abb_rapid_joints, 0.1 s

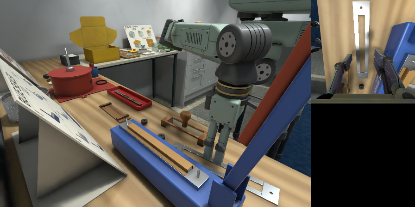R joints 44 110 -81 112 -69 91 -32, 649 116 872, 0 -1 -100, 98 21 0, 60. Torso joints 553. Base. Camera 979 268 1161, -57 -69 -46, -77 64 0
MoveAbsJ [43.8,109.6,-80.6,111.7,-68.6,91.4,-32.4], vmax, fine, tool0;
g_MoveTo 60.2;
Set_torso [553.0];
Set_base [0.0,0.0,0.0];

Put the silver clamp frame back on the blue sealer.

MoveAbsJ [43.5,107.4,-83.5,113.9,-71.3,88.8,-31.9], vmax, fine, tool0;
Set_base [0.1,-0.1,0.0];
